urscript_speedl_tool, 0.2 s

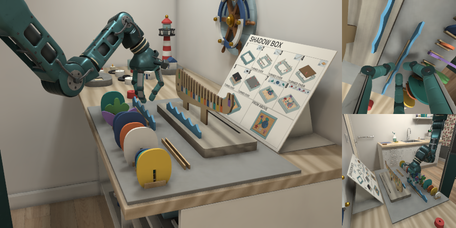R -84 322 1139, 0 100 0, -96 0 -27, 22, tips 0 -19 152, 17 10 153, -17 10 152. Base. Camera 406, 0 32 95, 100 0 0

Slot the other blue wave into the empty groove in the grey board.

speedl(in_tool([-0.066, 0.038, 0.002, 0.04, 0.01, -0.20]), a=5)
rq_move(217)
set_thumb([0.000, 0.000, 0.000])
set_index([0.000, 0.000, 0.000])
set_middle([0.000, 0.000, 0.000])
set_base([0.000, 0.000, 0.00])
